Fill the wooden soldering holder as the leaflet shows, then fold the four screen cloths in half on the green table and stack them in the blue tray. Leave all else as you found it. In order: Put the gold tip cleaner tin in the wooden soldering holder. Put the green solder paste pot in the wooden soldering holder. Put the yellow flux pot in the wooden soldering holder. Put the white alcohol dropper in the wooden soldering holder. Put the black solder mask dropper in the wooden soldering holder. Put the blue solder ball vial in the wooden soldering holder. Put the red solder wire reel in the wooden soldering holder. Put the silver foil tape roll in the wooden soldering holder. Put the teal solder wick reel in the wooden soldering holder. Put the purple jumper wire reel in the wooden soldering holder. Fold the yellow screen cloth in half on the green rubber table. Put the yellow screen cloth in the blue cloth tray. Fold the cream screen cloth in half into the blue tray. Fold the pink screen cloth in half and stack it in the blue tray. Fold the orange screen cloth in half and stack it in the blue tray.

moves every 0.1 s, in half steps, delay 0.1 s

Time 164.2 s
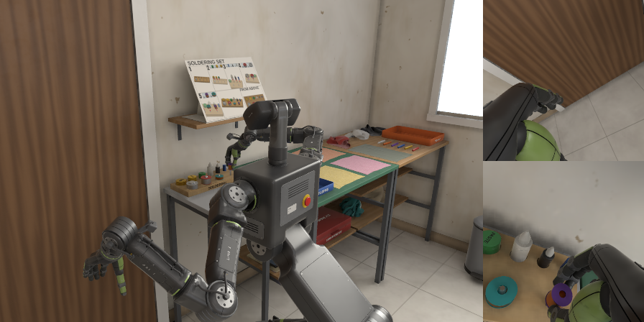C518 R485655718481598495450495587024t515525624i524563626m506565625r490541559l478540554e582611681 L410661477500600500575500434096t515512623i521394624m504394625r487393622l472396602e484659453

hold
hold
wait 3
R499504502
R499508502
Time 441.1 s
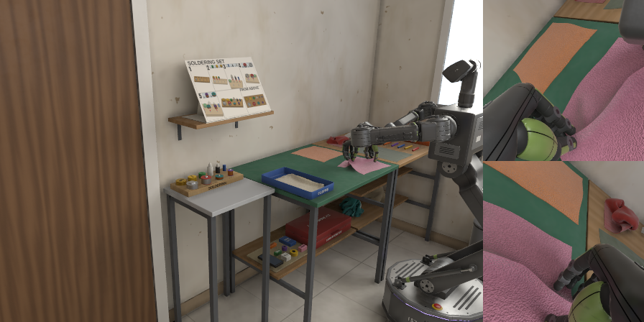C518 R691672796499600501447499585035t514514625i521558626m504572625r487554622l472563609e772603806 L656664766500600502542502409000t515464626i521450625m504451627r487453622l472451609e636608672

Rt501514498i499494497m500497500r500504500
Rt501520496i499491496m500495499l500498500
Rt501518496i499491497m501494499r500501500
R501502498t501513497i500494498r500498500l501498500
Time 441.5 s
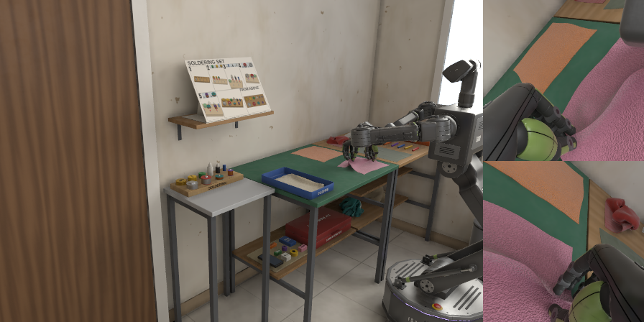C518 R691673795499600501447499585011t516533622i520549623m504568624r487558622l472560609e772603806 L656664766500600502542502409000t515464626i521450625m504451627r487453622l472451609e636608672

Rt501508499i500494499m500496500r500497500l501497500
Rm500497500r500497500
Rt500509498i500493499m500496500r500497500l500496500
Rt500511497i499491498m500496500r500496500l500496500
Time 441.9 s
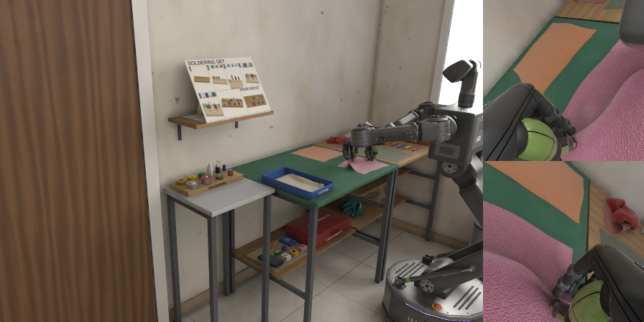C518 R691672795499600501447499585007t516533623i521547624m504563624r487554622l473556609e772603806 L656664766500600502542502409000t515464626i521450625m504451627r487453622l472451609e636608672

Rt500512497m500496500r500496500l500496500
Rt501512496i499491496m500496499r500496500l500497500
Rt502510497m500496499r500496500l500497500
Rt502511497l500497500
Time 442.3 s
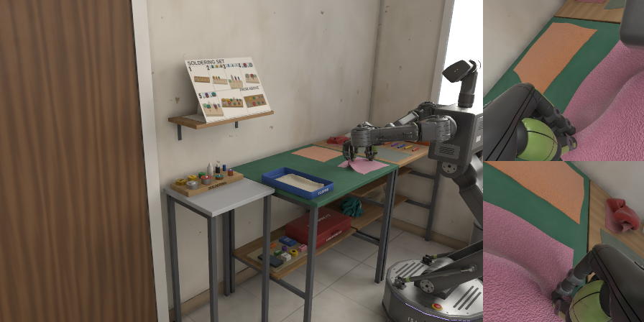C518 R690673795499600501447499584000t514537622i521544623m504559624r487550622l472552609e772603806 L656664766500600502542502409000t515464626i521450625m504451627r487453622l472451609e636608672

Rm500497500
Rt503511497m500497500r500498500l500498500
Rt503511497
Rm500497499
R504502498t503512496
R504500498m500497499
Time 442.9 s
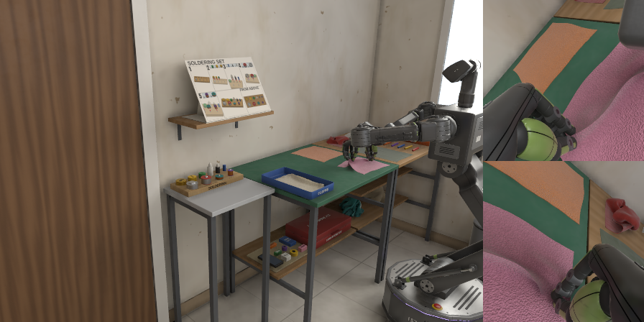C518 R691673795499600501446499584000t513538623i521544623m504557624r487547622l472549609e772603806 L656664766500600502542502409000t515464626i521450625m504451627r487453622l472451609e636608672

R504494498m500497500
R503488500 L501498498
R503482503
R503480503 L501498498499498502500
